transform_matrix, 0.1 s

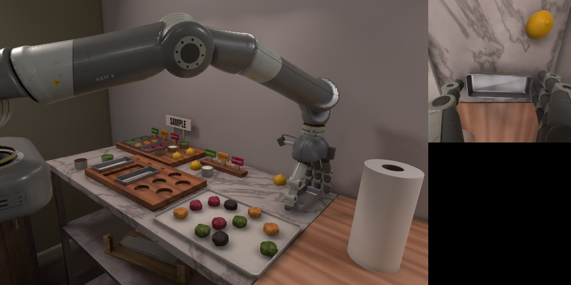R 770 -241 32, 0 0 -100, 99 10 0, 152, tips 0 -89 176, 30 87 178, 0 87 178, -30 87 178. Base. Camera 85 -621 392, 63 73 -28, 76 -65 3
matrix: -0.101 0.995 0.002 0.770 0.995 0.101 0.002 -0.241 0.002 0.002 -1.000 0.032; gripper: 0.152; thumb: 0.000 -0.089 0.176; index: 0.030 0.087 0.178; middle: 0.000 0.087 0.178; ring: -0.030 0.087 0.178
base: 0.000 0.000 0.000

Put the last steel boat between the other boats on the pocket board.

matrix: -0.100 0.995 0.006 0.770 0.995 0.100 0.001 -0.242 0.001 0.006 -1.000 0.032; gripper: 0.134; thumb: 0.000 -0.077 0.176; index: 0.030 0.074 0.178; middle: 0.000 0.075 0.178; ring: -0.030 0.076 0.178
